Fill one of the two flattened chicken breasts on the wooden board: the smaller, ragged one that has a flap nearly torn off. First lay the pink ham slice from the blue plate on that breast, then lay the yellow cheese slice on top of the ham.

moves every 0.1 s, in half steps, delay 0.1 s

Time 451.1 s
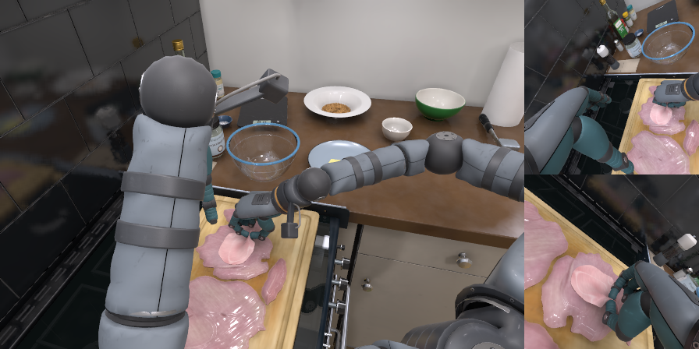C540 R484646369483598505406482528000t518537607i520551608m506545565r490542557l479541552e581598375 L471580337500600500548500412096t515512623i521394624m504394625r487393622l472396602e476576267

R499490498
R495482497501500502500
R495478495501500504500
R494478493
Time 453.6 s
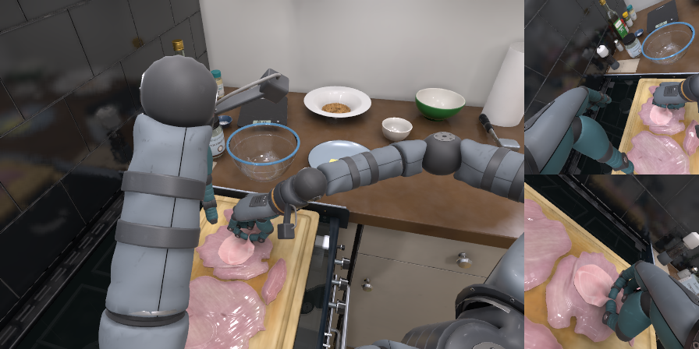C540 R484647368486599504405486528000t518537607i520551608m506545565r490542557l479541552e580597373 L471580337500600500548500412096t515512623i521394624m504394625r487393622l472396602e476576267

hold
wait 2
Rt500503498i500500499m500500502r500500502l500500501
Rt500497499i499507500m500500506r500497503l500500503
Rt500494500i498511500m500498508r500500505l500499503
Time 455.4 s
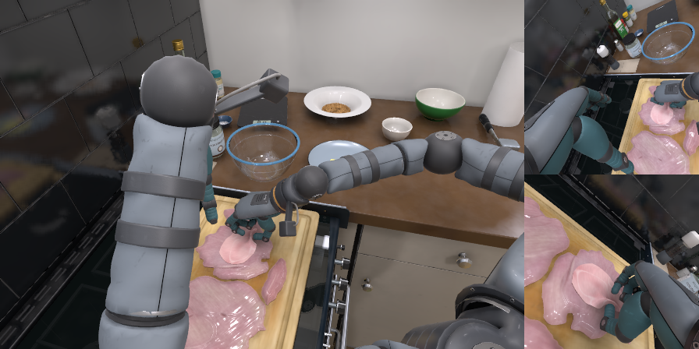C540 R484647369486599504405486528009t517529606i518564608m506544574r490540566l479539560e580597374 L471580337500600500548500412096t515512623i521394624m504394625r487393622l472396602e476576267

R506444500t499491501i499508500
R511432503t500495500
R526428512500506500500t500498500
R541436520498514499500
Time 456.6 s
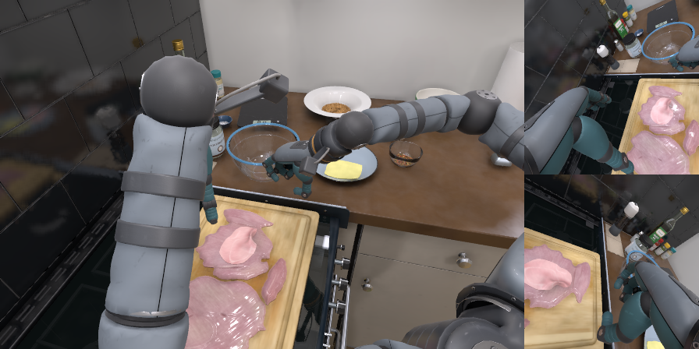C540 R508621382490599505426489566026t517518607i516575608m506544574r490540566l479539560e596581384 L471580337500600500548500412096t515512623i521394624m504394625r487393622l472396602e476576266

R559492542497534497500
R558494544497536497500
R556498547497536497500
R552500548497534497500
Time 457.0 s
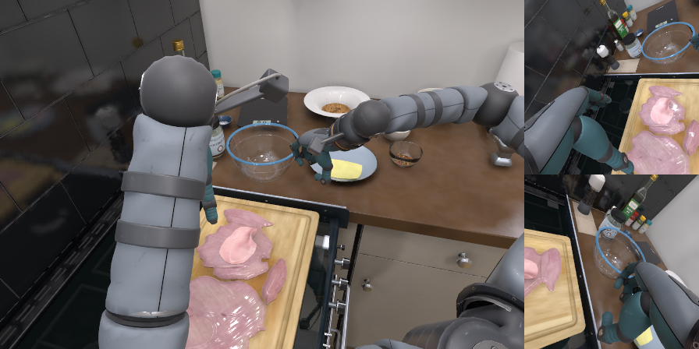C540 R522619393493600505449492586026t517518607i516575608m506544574r490540566l479539560e605579386 L471580337500600500548500412096t515512623i521394624m504394625r487393622l472396602e476576266

R551502550498534499500
R550504553498534499500
R550506553497534497500
R548508553497536497500
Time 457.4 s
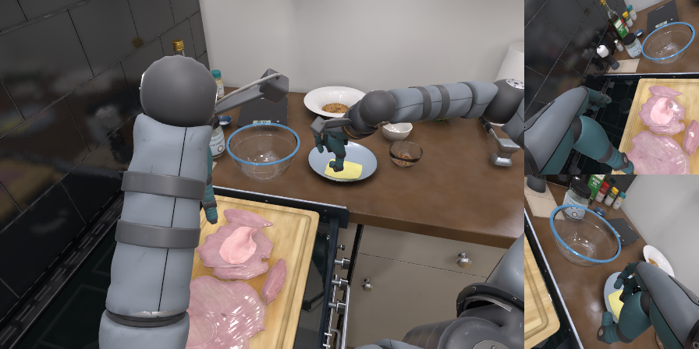C540 R532620403495600504470495595026t517518607i516575608m506544574r490540566l479539560e609579387 L471580337500600500548500412096t515512623i521394624m504394625r487393622l472396602e476576266

R546510556498536499500
R547510558498534499500
R545512558498534499500
R544512556498534499500
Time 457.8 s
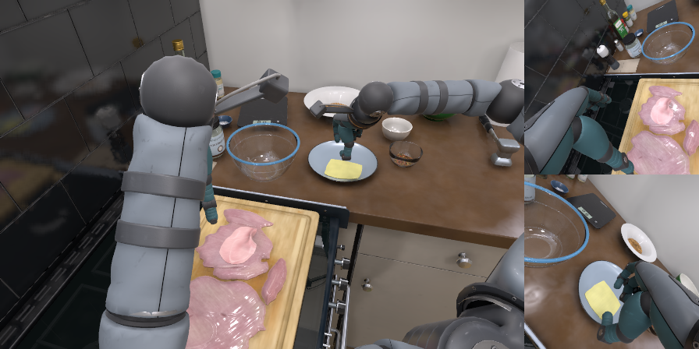C540 R542622416498600502497498600026t517518607i516575608m506544574r490540566l479539560e612580388 L471580337500600500548500412096t515512623i521394624m504394625r487393622l472396602e476576266

R541512553498532499500
R536510548498528499500
R527508538499522498500
R519506526500514500500
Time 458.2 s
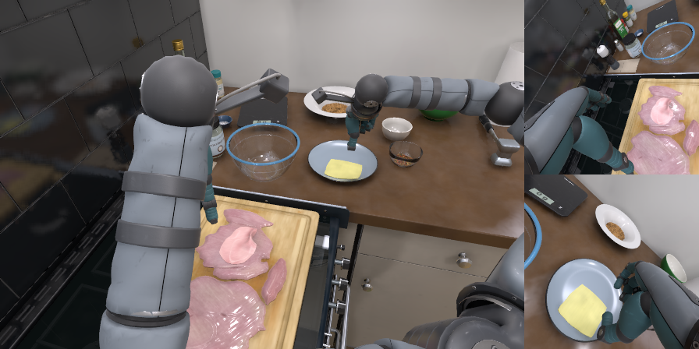C540 R551625428499600500522500598026t517518607i516575608m506544574r490540566l479539560e613581388 L471580337500600500548500412096t515512623i521394624m504394625r487393622l472396602e476576266

R514504513500508500500
R507500502
hold
hold
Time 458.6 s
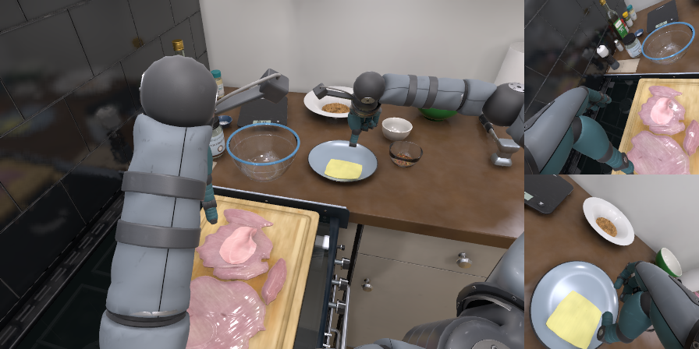C540 R554626431500600500529500596026t517518607i516575608m506544574r490540566l479539560e612581388 L471580337500600500548500412096t515512623i521394624m504394625r487393622l472396602e476576266

R499518498
R498538499
R496556501
R494566502502498499500
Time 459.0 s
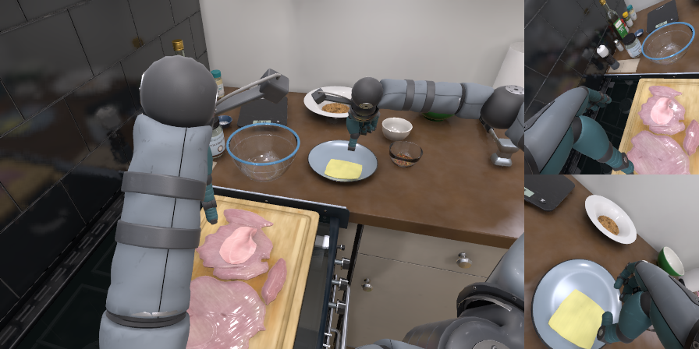C540 R553630431500600500529500596026t517518607i516575608m506544574r490540566l479539560e611583388 L471580337500600500548500412096t515512623i521394624m504394625r487393622l472396602e476576266

R496568499
R500560500
R502546499
R504532499
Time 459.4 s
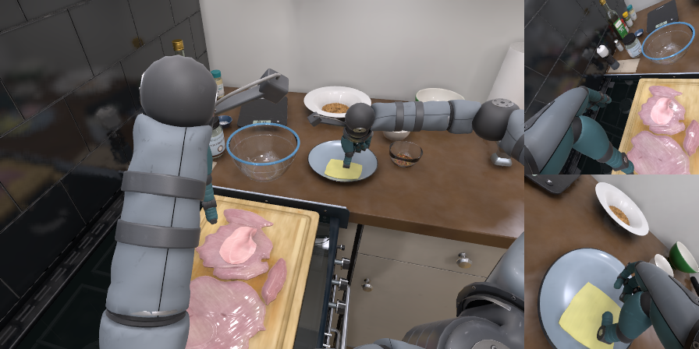C540 R551645432500600500528500596026t517518607i516575608m506544574r490540566l479539560e610590388 L471580337500600500548500412096t515512623i521394624m504394625r487393622l472396602e476576266

R501516498
hold
R504500499
hold
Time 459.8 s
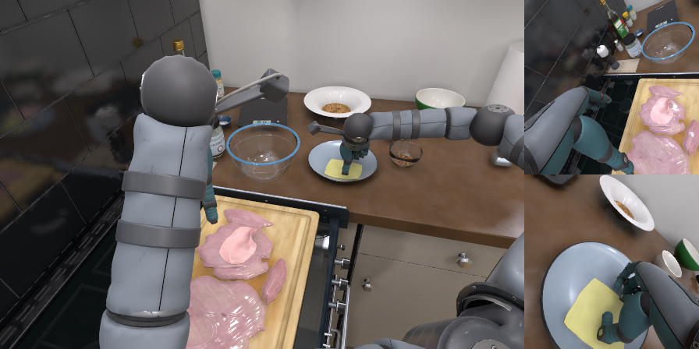C540 R551649432500600500528499596026t517518607i516575608m506544574r490540566l479539560e609592388 L471580337500600500548500412096t515512623i521394624m504394625r487393622l472396602e476576266

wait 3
R503502497
R503504497
R504504499
R502504499
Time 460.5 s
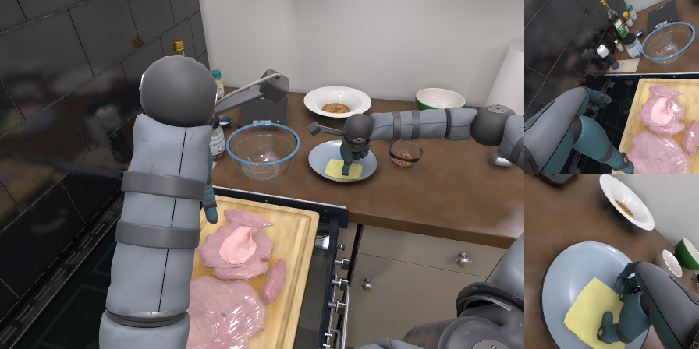C540 R551649432500600500528499596026t517519606i516575608m506544574r490540566l479539560e609592388 L471580337500600500548500412096t515512623i521394624m504394625r487393622l472396602e476576266

R502506499t499500500
hold
hold
R504504499t501505500i501495500
hold
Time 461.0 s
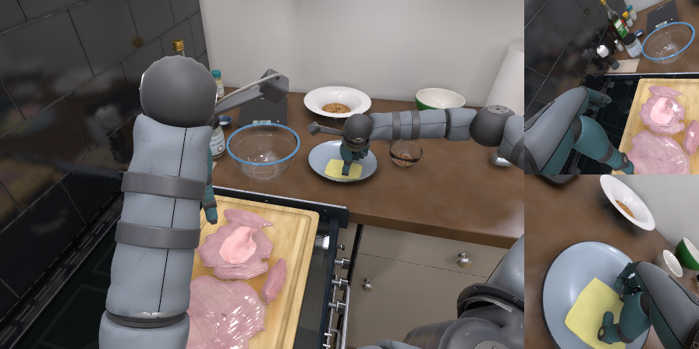C540 R551650432500600500528500596026t516519606i516575608m506544574r490540566l479539560e609593388 L471580337500600500548500412096t515512623i521394624m504394625r487393622l472396602e476576266

Ri501495500
R504502499i501495500
Ri500495500
Rt500502501i500495500
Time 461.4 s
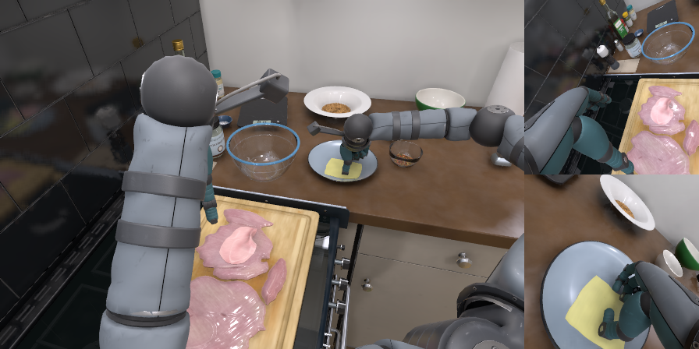C540 R551650432500600500528500596018t517523606i518568608m506544574r490540566l479539560e609593388 L471580337500600500548500412096t515512623i521394624m504394625r487393622l472396602e476576266

Rt500503501i500495500
Rt501504500i501495500
Rt501504500i501495500
Rt501504500i501494500
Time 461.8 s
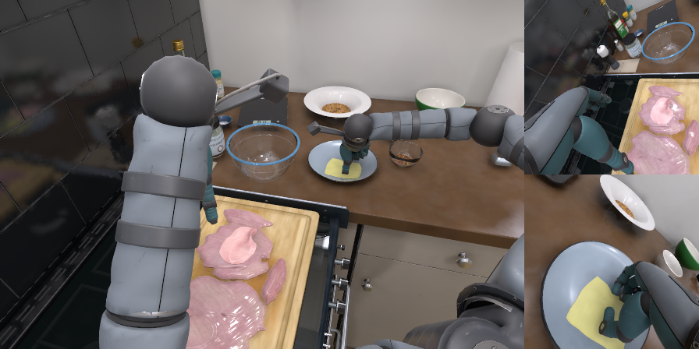C540 R551650432500600500528500596012t517526606i518563608m506544574r490540566l479539560e609592388 L471580337500600500548500412096t515512623i521394624m504394625r487393622l472396602e476576266

Rt500504501i500494500
Rt500504501i500494500
Rt500504500i500494499
Rt500504500i501494499
